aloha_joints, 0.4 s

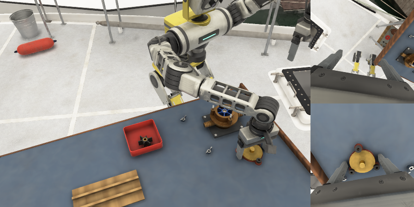R joints 108 24 -114 54 -67 87 -138, 585 -215 856, 0 0 -100, -28 -96 0, 89. L joints 138 22 -117 74 -47 98 -136, 459 131 1041, 0 0 -100, 0 -100 0, 110. Torso joints 237. Base. Camera 857 -721 1642, -61 34 -72, 55 83 -8
[2.412, 0.386, -2.043, 1.288, -0.816, 1.713, -2.374, 1.00, 1.892, 0.415, -1.990, 0.945, -1.167, 1.520, -2.402, 0.81, 0.237, 0.000, 0.000, 0.000]

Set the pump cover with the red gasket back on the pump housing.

[2.412, 0.385, -2.043, 1.287, -0.816, 1.713, -2.374, 1.00, 1.885, 0.417, -1.991, 0.950, -1.170, 1.511, -2.400, 0.81, 0.237, 0.000, 0.000, 0.000]
